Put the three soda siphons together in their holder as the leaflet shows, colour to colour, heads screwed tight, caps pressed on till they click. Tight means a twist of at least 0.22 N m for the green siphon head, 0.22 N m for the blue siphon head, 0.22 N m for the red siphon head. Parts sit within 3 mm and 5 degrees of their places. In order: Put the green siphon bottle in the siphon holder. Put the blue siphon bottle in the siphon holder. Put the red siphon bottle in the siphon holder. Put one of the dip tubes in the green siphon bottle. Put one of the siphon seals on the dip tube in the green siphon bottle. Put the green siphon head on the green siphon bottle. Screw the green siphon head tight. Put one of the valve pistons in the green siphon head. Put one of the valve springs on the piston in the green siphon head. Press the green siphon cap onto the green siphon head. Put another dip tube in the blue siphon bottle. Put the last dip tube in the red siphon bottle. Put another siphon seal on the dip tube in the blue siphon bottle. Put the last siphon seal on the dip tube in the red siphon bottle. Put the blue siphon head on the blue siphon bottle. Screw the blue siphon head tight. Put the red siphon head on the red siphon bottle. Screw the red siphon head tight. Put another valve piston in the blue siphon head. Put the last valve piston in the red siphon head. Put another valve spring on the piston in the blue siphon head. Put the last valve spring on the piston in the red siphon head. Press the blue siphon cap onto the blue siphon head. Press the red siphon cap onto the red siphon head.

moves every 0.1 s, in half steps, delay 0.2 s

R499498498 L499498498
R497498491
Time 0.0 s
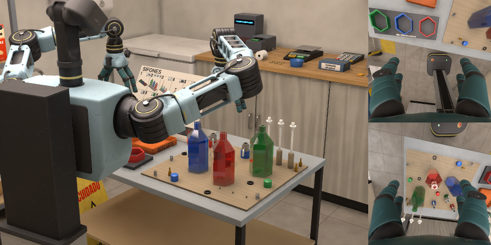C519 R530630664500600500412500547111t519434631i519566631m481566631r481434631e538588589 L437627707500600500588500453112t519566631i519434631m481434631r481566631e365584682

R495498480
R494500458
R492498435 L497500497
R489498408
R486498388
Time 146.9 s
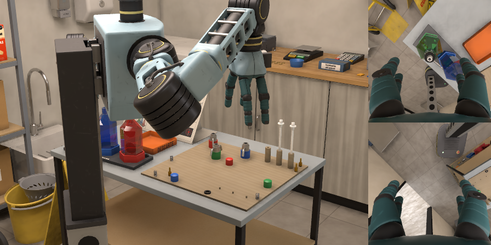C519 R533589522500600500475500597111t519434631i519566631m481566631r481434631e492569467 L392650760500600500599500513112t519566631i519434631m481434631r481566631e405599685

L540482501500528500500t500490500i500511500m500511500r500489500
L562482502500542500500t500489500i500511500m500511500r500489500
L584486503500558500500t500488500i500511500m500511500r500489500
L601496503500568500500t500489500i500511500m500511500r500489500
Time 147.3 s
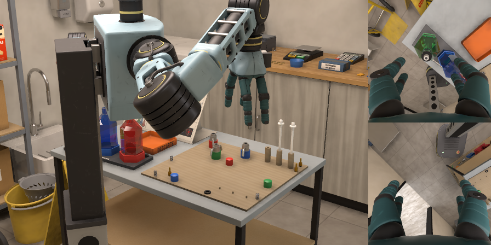C519 R533589522500600500475500597111t519434631i519566631m481566631r481434631e492569467 L395648760500600500600500503088t519552631i519448631m481448631r481551631e404599685

L611508502500576500500t500489500i500511500m500511500r500489500
L614516500499580498500t500489500i500511500m500511500r500489500
L616524498499582498500t500490500i500511500m500511500r500489500e510504511
L616530498499582498500t500495500i500505500m500505500r500495500
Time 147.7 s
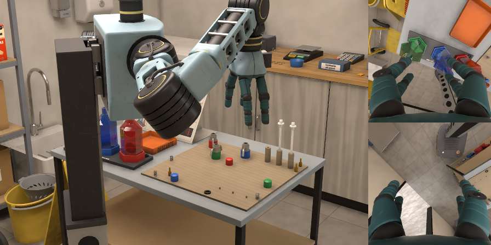C519 R533589522500600500475500597111t519434631i519566631m481566631r481434631e492569467 L412647761499600500594501465061t519538631i519461632m481461632r481539631e406601685

L617534495499582498500t500497500i500505500m500505500r500495500
L616536493499582498500t500496499i500506499m500506499r500494499
L615536489499582498500t500489497i500516496m500516496r500484496
L615534489499582498500t500499500i500501500m500501500r500499500
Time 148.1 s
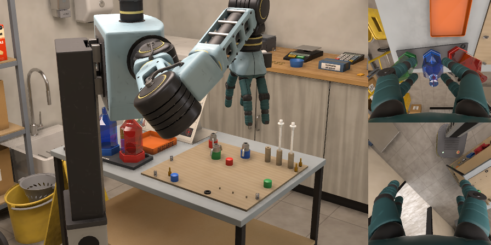C519 R533589522500600500475500597111t519434631i519566631m481566631r481434631e492569467 L431652760499600500568501426045t519530631i519469632m481468632r481531631e408601688

L614534488499582498500t500503501
L614534486501582496500e526494533
L613534484499582498500
L614534479499582498500i500499500m500499500
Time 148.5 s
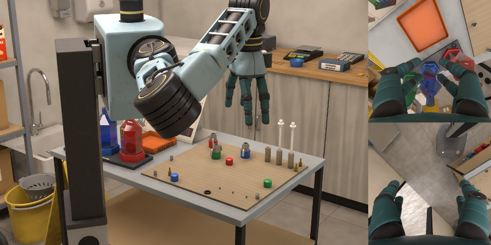C519 R533589522500600500475500597111t519434631i519566631m481566631r481434631e492569467 L450658758499600500527500404039t519528631i519473631m481473631r481527631e413601693

L614534479499582498500
L613536477499582498500
L610534476499582498500
L610534474501580497500
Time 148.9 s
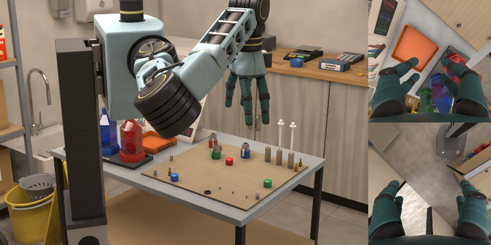C519 R533589522500600500475500597111t519434631i519566631m481566631r481434631e492569467 L468664755499600500480500402042t519529631i519471631m481471631r481528631e419600699

L609534472501580496500
L610534470499582496500
L610534470499582498500
L608532469499582498500
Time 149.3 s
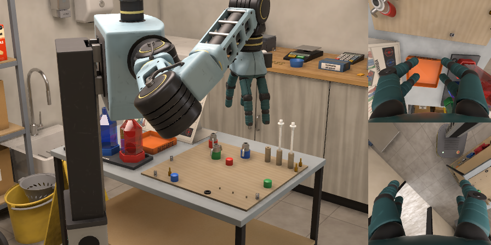C519 R533589522500600500475500597111t519434631i519566631m481566631r481434631e492569467 L487671750499600500439500421042t519529631i519471631m481471631r481529631e429599706

L607534467501582497500
L606534465501582497500
L608536462499582498500
L608536462499580498500
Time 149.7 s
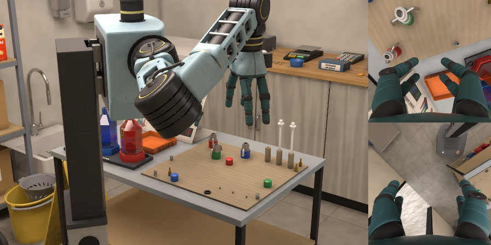C519 R533589522500600500475500597111t519434631i519566631m481566631r481434631e492569467 L505677744499600500409499458042t519529631i519471631m481471631r481529631e442601709

L601532462499574498500
L589528465501566497500
L567520472501550497500
L544514480501534497500
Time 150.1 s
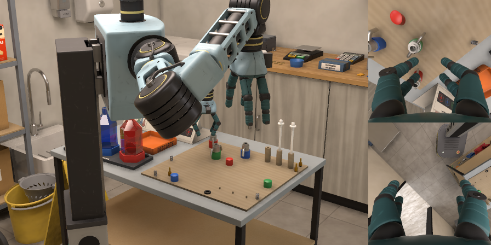C519 R533589522500600500475500597111t519434631i519566631m481566631r481434631e492569467 L522683738499600499400499501042t519529631i519471631m481471631r481529631e457608706

L523508488501518497500
hold
L503502497500504500500
L500500500500502500500
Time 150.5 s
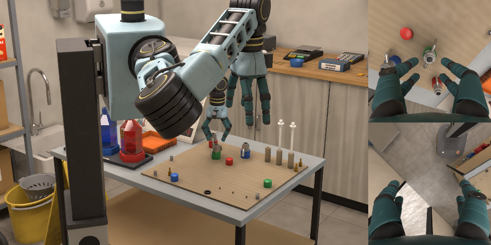C519 R533589522500600500475500597111t519434631i519566631m481566631r481434631e492569467 L530685735500600500402500521042t519529631i519471631m481471631r481529631e463609704

hold
hold
hold
hold
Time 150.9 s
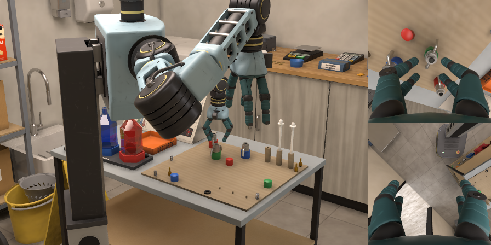C519 R533589522500600500475500597111t519434631i519566631m481566631r481434631e492569467 L530686735500600500402500522042t519529631i519471631m481471631r481529631e463609704

hold
hold
L496498499
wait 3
L497500499
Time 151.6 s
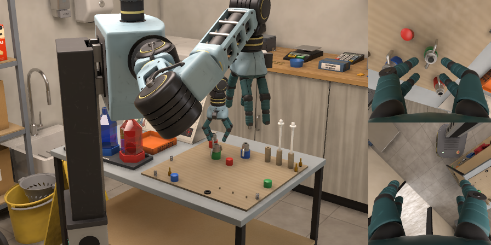C519 R533589522500600500475500597111t519434631i519566631m481566631r481434631e492569467 L530685735500600500402500522042t519529631i519471631m481471631r481529631e463609704

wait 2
L497504497
L496512495
L494522494
L494532494
L494540494
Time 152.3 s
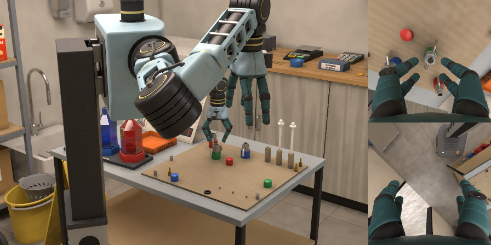C519 R533589522500600500475500597111t519434631i519566631m481566631r481434631e492569467 L530687734500600500402500522042t519529631i519471631m481471631r481529631e463610704

L495546493
L495548491
L497546492
L497542492
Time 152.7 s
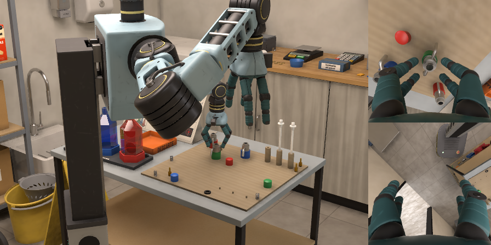C519 R533589522500600500475500597111t519434631i519566631m481566631r481434631e492569467 L529694733500600500402500522042t519529631i519471631m481471631r481529631e464612702

L498536494
L499526496
L497518497
L497510499
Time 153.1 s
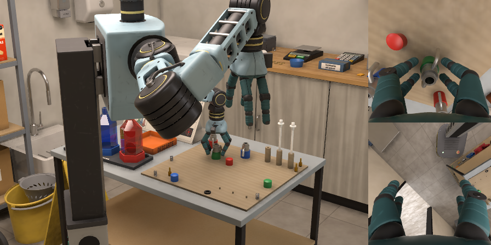C519 R533589522500600500475500597111t519434631i519566631m481566631r481434631e492569467 L529700732500600500402500522042t519529631i519471631m481471631r481529631e467614700

hold
hold
hold
Lt500494500i500505500m500505500r500495500
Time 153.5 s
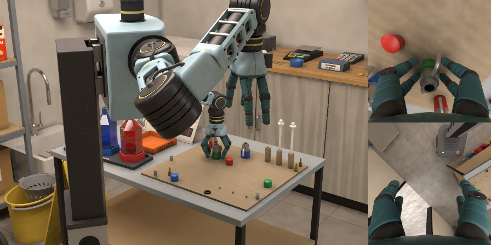C519 R533589522500600500475500597111t519434631i519566631m481566631r481434631e492569467 L528703732500600500402500522042t519529631i519471631m481471631r481529631e468615699

hold
Lt500494500i500505500m500505500r500495500
Lt500494500i500505500m500505500r500494500
Lt500494500i500505500m500505500r500495500
Lt500494500i500505500m500505500r500495500
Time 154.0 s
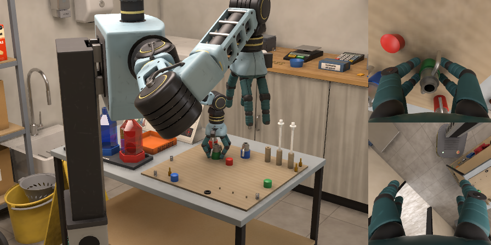C519 R533589522500600500475500597111t519434631i519566631m481566631r481434631e492569467 L529703732500600500402500522031t519523631i519476631m481476631r481524631e468615699

Lt500494500i500505500m500505500r500495500
Lt500494500i500505500m500505500r500495500
Lt500499500i500505500m500503500r500495500
Lt500497499i500502499r500498499
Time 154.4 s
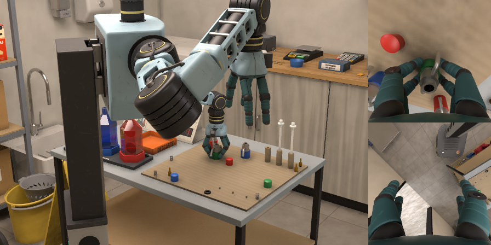C519 R533589522500600500475500597111t519434631i519566631m481566631r481434631e492569467 L528703732500600500402500522019t519516632i519481631m481481631r481518631e468615699

Lt500486493i500520491m500520491r500480491
Lt500474486i500536479m500537479r500465479
L499498498t500469480i500544467m500544467r500457467
L499492498t499476487i500537476m500537476r500463476
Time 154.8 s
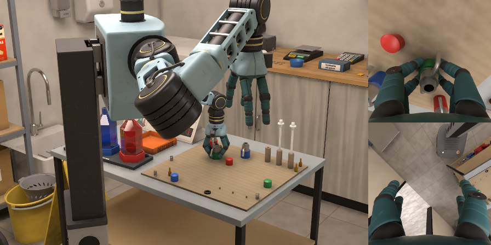C519 R533589522500600500475500597111t519434631i519566631m481566631r481434631e492569467 L528703732500600500402500522013t519513630i519484631m481483631r481515631e468615699

L497486499t498482491i500532481m500530482r500470482
L494474500500498500500t497482491i500531482
L488464502500492500500
L473452503500480500500
